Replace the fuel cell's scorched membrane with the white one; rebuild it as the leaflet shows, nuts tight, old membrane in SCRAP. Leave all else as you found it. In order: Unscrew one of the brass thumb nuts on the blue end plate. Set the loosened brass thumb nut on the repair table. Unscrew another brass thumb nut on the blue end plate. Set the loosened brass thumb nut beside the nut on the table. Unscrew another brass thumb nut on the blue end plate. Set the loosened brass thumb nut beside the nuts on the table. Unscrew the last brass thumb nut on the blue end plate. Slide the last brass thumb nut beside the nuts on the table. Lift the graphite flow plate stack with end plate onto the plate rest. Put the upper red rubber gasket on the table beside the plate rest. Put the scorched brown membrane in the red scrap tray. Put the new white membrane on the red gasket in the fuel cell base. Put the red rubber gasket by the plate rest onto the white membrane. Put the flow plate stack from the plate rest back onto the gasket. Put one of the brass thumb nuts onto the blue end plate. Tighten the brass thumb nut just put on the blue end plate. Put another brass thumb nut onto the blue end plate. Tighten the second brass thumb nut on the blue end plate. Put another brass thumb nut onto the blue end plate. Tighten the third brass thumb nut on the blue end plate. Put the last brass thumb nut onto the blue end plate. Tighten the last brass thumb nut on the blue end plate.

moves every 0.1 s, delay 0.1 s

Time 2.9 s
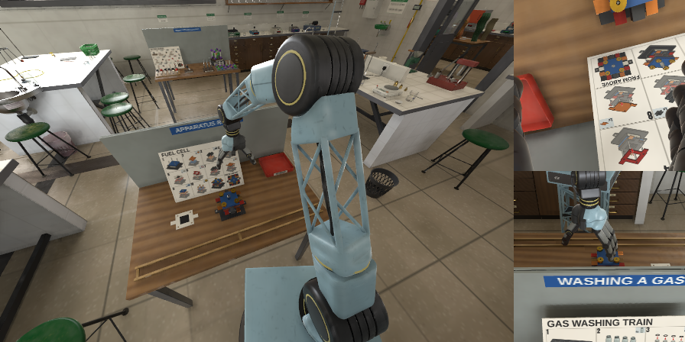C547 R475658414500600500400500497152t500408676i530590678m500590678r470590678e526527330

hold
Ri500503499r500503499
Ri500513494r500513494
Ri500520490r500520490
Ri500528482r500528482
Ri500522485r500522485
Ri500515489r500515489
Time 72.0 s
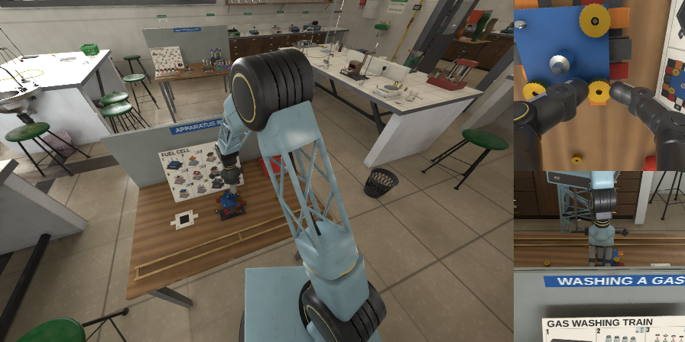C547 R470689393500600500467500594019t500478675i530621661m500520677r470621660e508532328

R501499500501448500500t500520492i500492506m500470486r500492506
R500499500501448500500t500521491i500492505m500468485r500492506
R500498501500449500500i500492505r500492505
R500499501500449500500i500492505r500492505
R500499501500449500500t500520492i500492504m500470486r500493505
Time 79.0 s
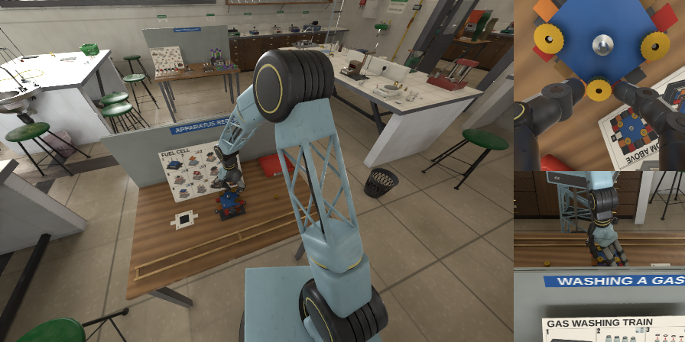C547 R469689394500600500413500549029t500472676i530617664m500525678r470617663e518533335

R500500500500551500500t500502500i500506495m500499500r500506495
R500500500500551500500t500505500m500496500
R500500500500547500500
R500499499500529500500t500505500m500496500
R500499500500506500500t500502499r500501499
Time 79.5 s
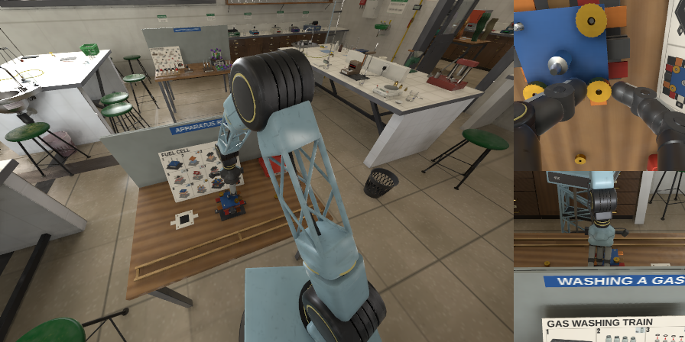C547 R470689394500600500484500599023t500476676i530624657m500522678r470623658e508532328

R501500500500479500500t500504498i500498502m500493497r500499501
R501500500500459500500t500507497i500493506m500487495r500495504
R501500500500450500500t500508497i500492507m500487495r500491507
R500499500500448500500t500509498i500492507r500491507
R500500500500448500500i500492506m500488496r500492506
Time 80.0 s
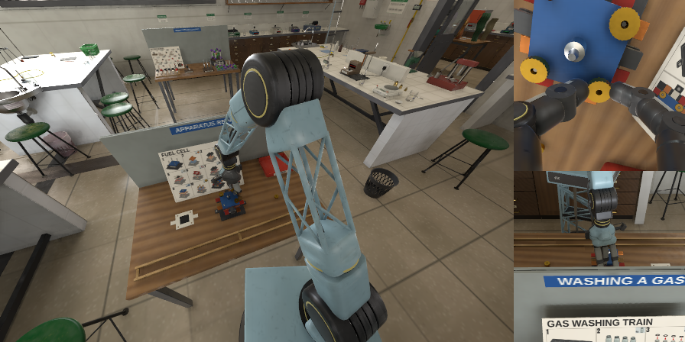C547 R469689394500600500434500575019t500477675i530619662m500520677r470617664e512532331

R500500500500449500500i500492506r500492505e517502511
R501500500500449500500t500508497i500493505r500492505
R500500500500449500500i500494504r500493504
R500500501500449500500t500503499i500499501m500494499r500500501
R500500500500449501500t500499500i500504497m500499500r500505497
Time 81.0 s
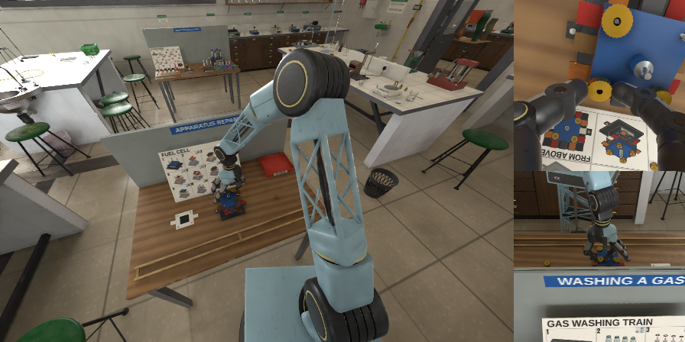C547 R470689394500600500413500450023t500476676i530613667m500522678r470610668e528535341

R500499500500545500500m500502500
R500499500500545500500t500497500i500504497r500505496
R500500500500545500500i500508494m500501500r500509493
R500500500500535500500i500509493m500501501r500511491
R500500499500517500500i500507494r500509493
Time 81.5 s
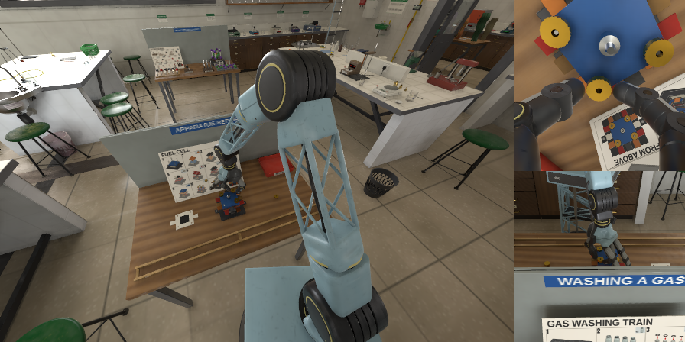C547 R469689394500600500404500528028t500473676i530616664m500524677r470614666e519533336

Ri500505496m500501501r500506495
hold
Rt500501500i500503497m500498500r500501499
Rt500505500m500495500
Rm500495500
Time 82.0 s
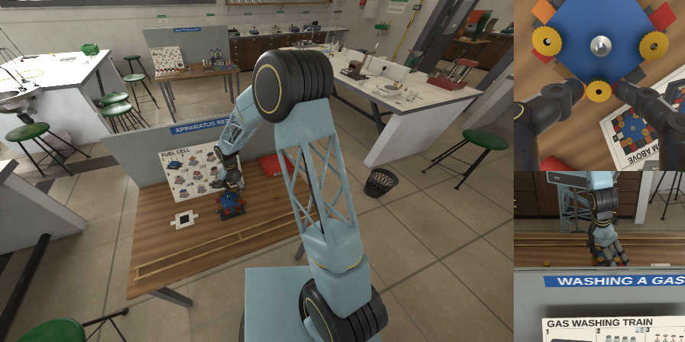C547 R469689394500600500409500542029t500472676i530624658m500525678r470622660e517533334

Rt500505500m500495500r500503497
Rt500501500m500498499
Rt500504499i500497502m500493498r500501499
Rt500507497i500493506m500487495r500497502
Rt500509497i500493506m500485495r500493505
Ri500492506m500487495r500492506
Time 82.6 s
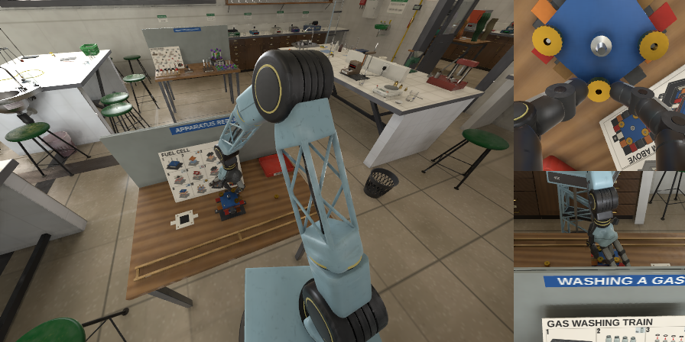C547 R469689394500600500409500542020t500476676i530622659m500520678r470620661e517533334

R500499500t500509497i500492506m500486495r500495504
R500498500i500492506r500498501
R501496500i500492505
R501495500i500492505r500499500
R500493500i500492505r500496503
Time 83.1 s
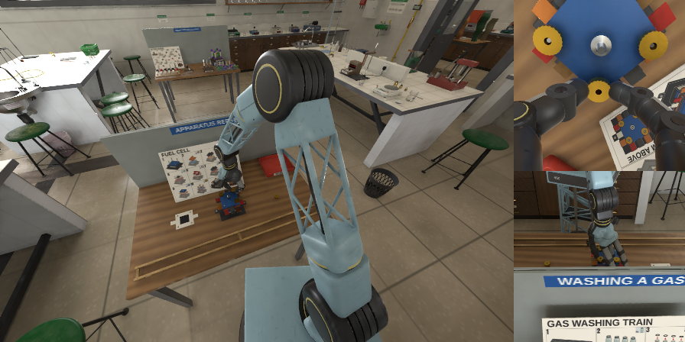C547 R469689394500600500409500542019t500477675i530610668m500519678r470608670e518532334

R500492500i500492505r500493504
R500494500i500492504r500494503
Rr500499500
Ri500496502r500498501
Ri500496501r500496502
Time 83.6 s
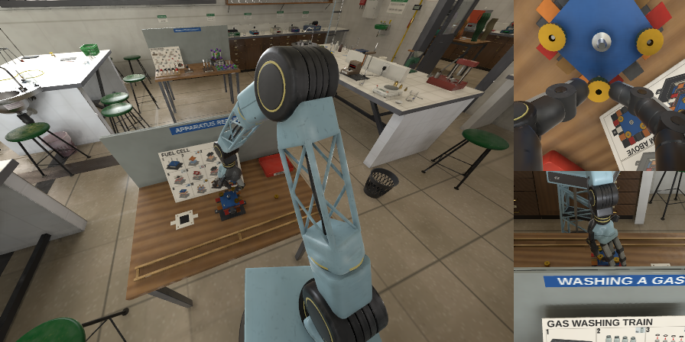C547 R469686394500600500409500542019t500477675i530598675m500519678r470602673e518531333

R502499500500501500500
R511495500500506500500
R523492500500512500500r500497501
R537496501500515500500
R546504502500515500500
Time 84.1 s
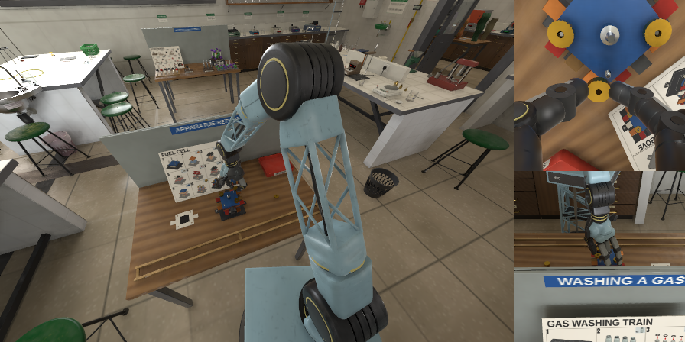C547 R474684394500600500413500550019t500477675i530594676m500519678r470598675e520529331

R550512502499515500500r500498501
R550515502499515500500
R549518502500515500500
R548521502500515500500
R546525501500515499500
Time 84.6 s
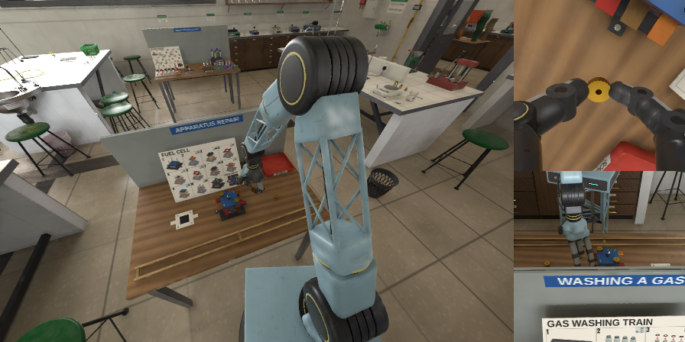C547 R500690395500600500431500572019t500477675i530594676m500519678r470595676e529528332

R543527501500515499500
R535528500500515500500
R527526501500515500500
R515522500500515499500
R506517500501514499500
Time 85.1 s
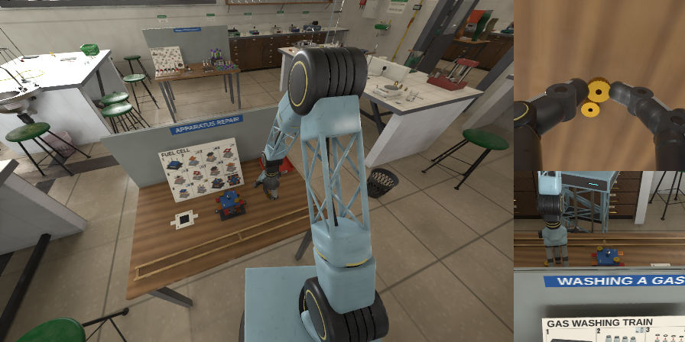C547 R520704395500600499454501589019t500477675i530594676m500519678r470595676e534534341

R502513500501509500500
R501511500
R500507500
R499503500
R500501500
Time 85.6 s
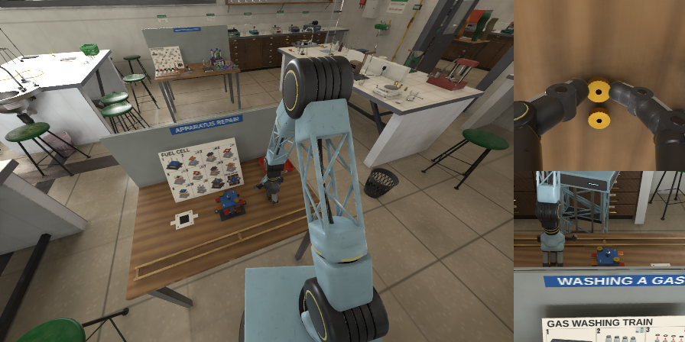C547 R522711395500600500466500594019t500477675i530594676m500519678r470595676e532538346

R501501500t500507498m500490497
Rt500502499m500496499
R500501500500501500500t500499500m500501500
hold
Rt500499500m500501500
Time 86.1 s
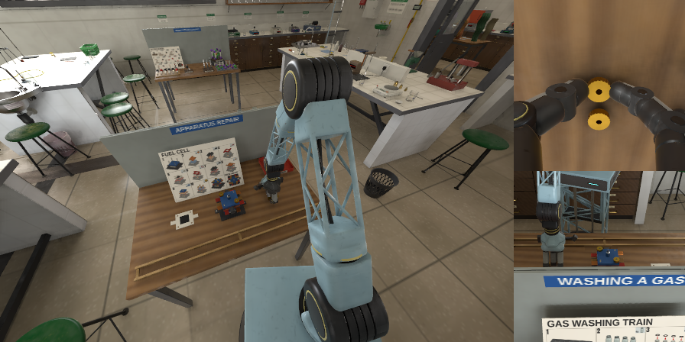C547 R522712395500600500467500594020t500477675i530594676m500520678r470595676e532538346

Rt500498500m500501500
Rt500496500i500504498m500504500r500504498
Rt500493500i500512494m500507500r500512493
Rt500492501i500516491m500508500r500517491
R500498499t500492501i500520488m500508500r500516490
R500492499t500493501r500516489
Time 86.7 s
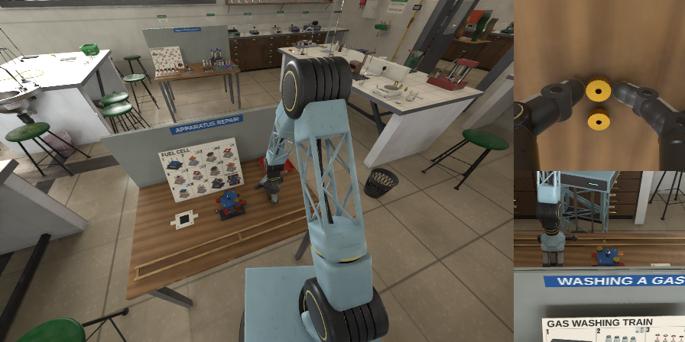C547 R522712395500600500467500594030t500472675i530603671m500526678r470605671e532538346

R498484500500506500500t500502500i500515489m500496499r500514489
R493476499500516500500t500516496i500505497m500477493r500506495
R483471498500524500500t500503500i500507495m500498501r500506495
R471467497500527500500t500503499m500498500
R462466496500527500500t500496502m500509504
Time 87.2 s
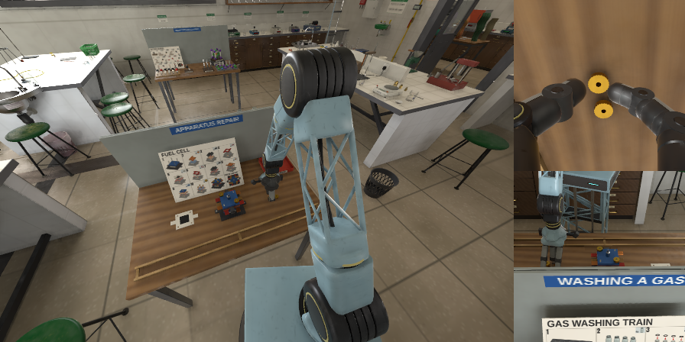C547 R519704395500600500482500598021t500474675i530621660m500519675r470621660e528532338

R458468495499526500500
R457471495499526500500
R456474496500526500500
R454475495500526500500m500501500
R453477495499526500500e470498476
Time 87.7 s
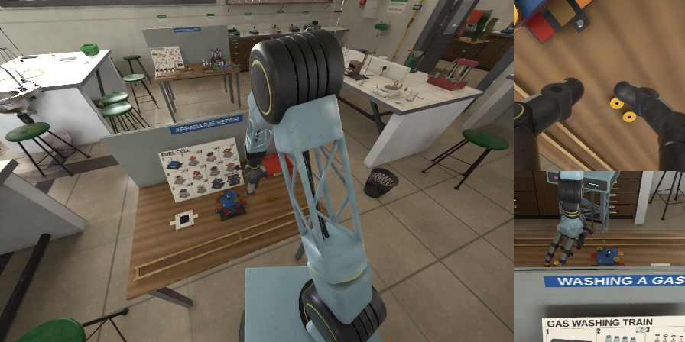C547 R497686392500600500537500593030t500472676i530625657m500525678r470624657e514526322

R452480495499526500500e470501478
R451483495500526500500
R451487494500526500500
R450492494500526500500
R453500495500526500500
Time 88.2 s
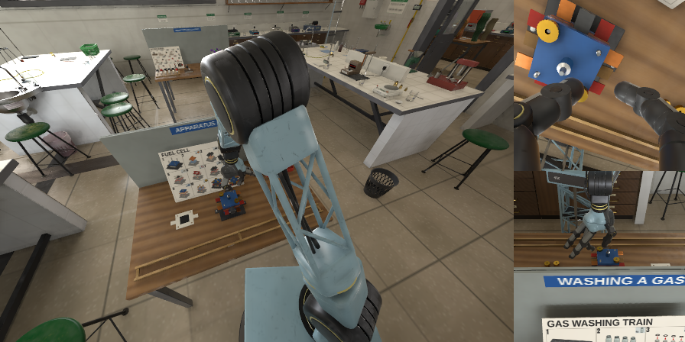C547 R471675390500600500576500564031t500472676i530625657m500526678r470624657e499526311

R461510496500526500500
R475516497500526500500
R488517499500526500500
R496512500500520501500
R500506500500510501500
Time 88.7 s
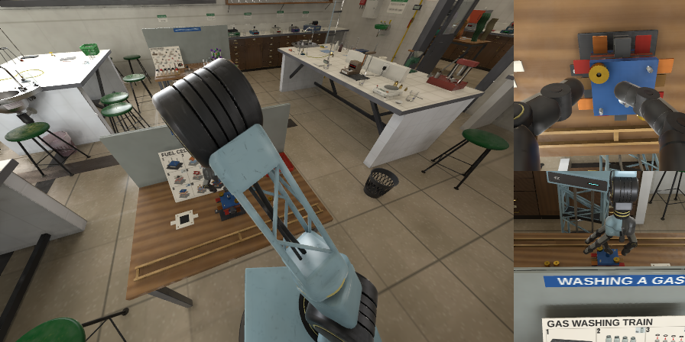C547 R454680388501600500598499521031t500472676i530625657m500526678r470624657e484534308

hold
hold
hold
R501508500
R502515500
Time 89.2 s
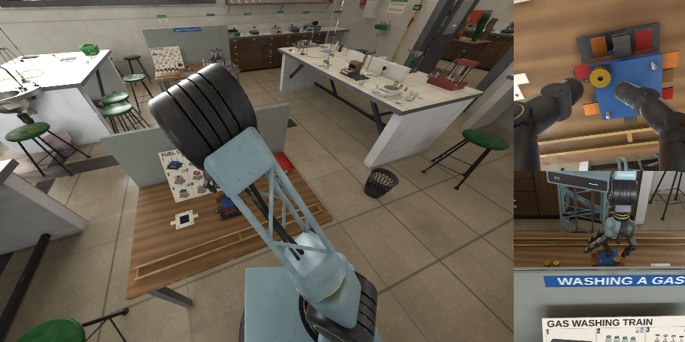C547 R453682388500600500599500512031t500472676i530625657m500526678r470624657e483534308

R502516500
R501512500
R500507499
R500504500501500500500
hold
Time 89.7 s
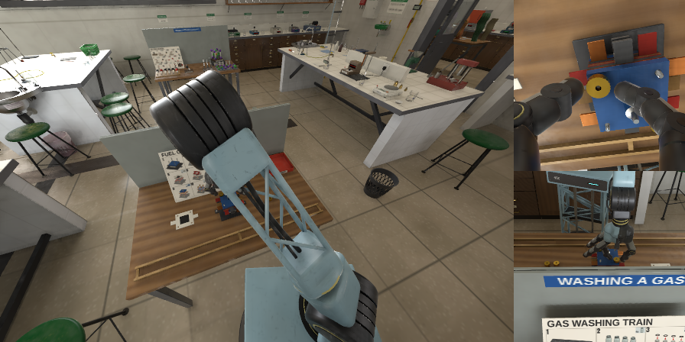C547 R454688388500600499599500512031t500472676i530625657m500526678r470624657e481537311

R501500500
hold
Rt500504500m500496500
R500500500t500506500m500494500
hold
Rt500505499m500493498r500499500
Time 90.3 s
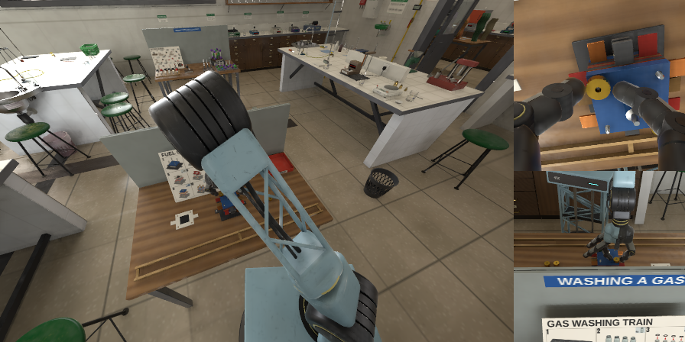C547 R454689388500600500599500512026t500474676i530625657m500523678r470624657e481537311

Rt500513495i500497503m500481492r500494505
Rt500514494i500492507m500480491r500493506
R500500500500488500500t500514495i500491508m500481493r500492506
R500500500500468500500t500515495i500491507m500479492r500492506
R500499500500453500500t500518493i500491507m500474489r500492506
